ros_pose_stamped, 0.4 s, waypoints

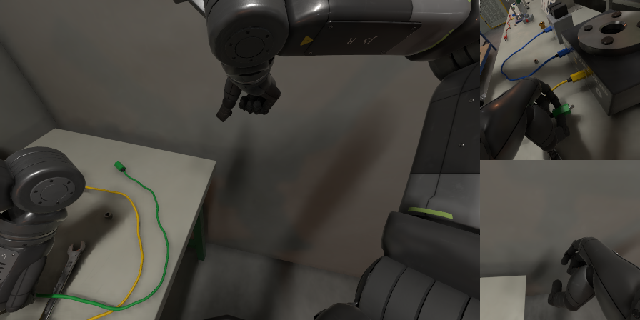R 440 -239 228, 29 11 -95, 35 -94 0, 18, tips 17 24 106, 17 70 108, 6 44 74, -10 40 66, -22 39 59. L 399 192 28, 21 23 -95, 73 -68 0, 4, tips 18 -33 106, 18 -59 109, 7 -45 62, -10 -43 56, -22 -42 51. Base. Head -33 36. Camera 159 -49 431, 56 -44 -70, -54 -84 10
right_pose: {position: {x: 0.4396, y: -0.2387, z: 0.2276}, orientation: {x: -0.972, y: -0.174, z: -0.156, w: 0.028}}
right_gripper: {position: 0.0177}
right_thumb: {thumb_x: 0.0170, thumb_y: 0.0239, thumb_z: 0.1064}
right_index: {index_x: 0.0169, index_y: 0.0696, index_z: 0.1077}
right_middle: {middle_x: 0.0060, middle_y: 0.0436, middle_z: 0.0743}
right_ring: {ring_x: -0.0103, ring_y: 0.0403, ring_z: 0.0656}
right_little: {little_x: -0.0218, little_y: 0.0394, little_z: 0.0593}
left_pose: {position: {x: 0.3989, y: 0.1924, z: 0.0284}, orientation: {x: -0.906, y: -0.394, z: -0.143, w: 0.063}}
left_gripper: {position: 0.0036}
left_thumb: {thumb_x: 0.0180, thumb_y: -0.0333, thumb_z: 0.1063}
left_index: {index_x: 0.0181, index_y: -0.0586, index_z: 0.1090}
left_middle: {middle_x: 0.0066, middle_y: -0.0453, middle_z: 0.0625}
left_ring: {ring_x: -0.0099, ring_y: -0.0427, ring_z: 0.0558}
left_little: {little_x: -0.0219, little_y: -0.0419, little_z: 0.0509}
base: {forward: 0.0000, left: 0.0000, turn_left: 0.000}
head: {pan: -0.577, tilt: 0.627}

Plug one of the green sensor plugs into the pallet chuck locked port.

right_pose: {position: {x: 0.4396, y: -0.2386, z: 0.2277}, orientation: {x: -0.972, y: -0.174, z: -0.156, w: 0.028}}
right_gripper: {position: 0.0175}
right_thumb: {thumb_x: 0.0170, thumb_y: 0.0234, thumb_z: 0.1063}
right_index: {index_x: 0.0166, index_y: 0.0694, index_z: 0.1075}
right_middle: {middle_x: 0.0065, middle_y: 0.0435, middle_z: 0.0736}
right_ring: {ring_x: -0.0104, ring_y: 0.0402, ring_z: 0.0657}
right_little: {little_x: -0.0214, little_y: 0.0397, little_z: 0.0593}
left_pose: {position: {x: 0.4238, y: 0.2216, z: 0.0303}, orientation: {x: -0.900, y: -0.409, z: -0.137, w: 0.063}}
left_gripper: {position: 0.0000}
left_thumb: {thumb_x: 0.0188, thumb_y: -0.0406, thumb_z: 0.1022}
left_index: {index_x: 0.0201, index_y: -0.0486, index_z: 0.1030}
left_middle: {middle_x: 0.0067, middle_y: -0.0445, middle_z: 0.0632}
left_ring: {ring_x: -0.0100, ring_y: -0.0429, ring_z: 0.0557}
left_little: {little_x: -0.0213, little_y: -0.0410, little_z: 0.0514}
head: {pan: -0.574, tilt: 0.627}
